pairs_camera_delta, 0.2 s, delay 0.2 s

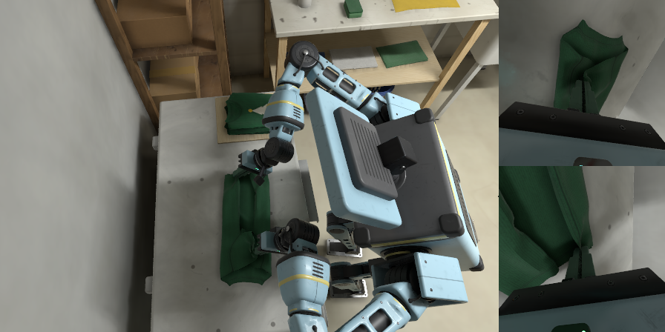R -42 28 1195, -64 37 67, -76 -30 -57, 3. L 33 263 1056, -50 40 76, -86 -23 -45, 3. Base. Camera 1940, -3 -48 -88

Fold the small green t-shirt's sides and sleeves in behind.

R: position x=+9 y=+1 z=+1 rotation rx=+0.3 ry=-1.6 rz=+0.8 grip=+2 | L: position x=+8 y=+1 z=+2 rotation rx=-0.1 ry=-0.9 rz=+0.5 grip=-1 | base forward=+0 left=+0 turn_left=+0.0
